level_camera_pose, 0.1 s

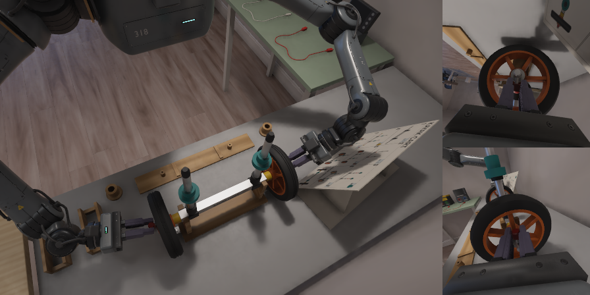R -169 733 200, 96 18 22, 23 0 -97, 16. L 257 737 413, -73 65 -23, 30 0 -95, 16. Base. Camera 885, 4 84 54, 100 -4 0
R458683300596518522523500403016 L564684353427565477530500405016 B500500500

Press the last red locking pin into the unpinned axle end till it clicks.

R458683300596518522523501403031 L564684353427565477530500405031
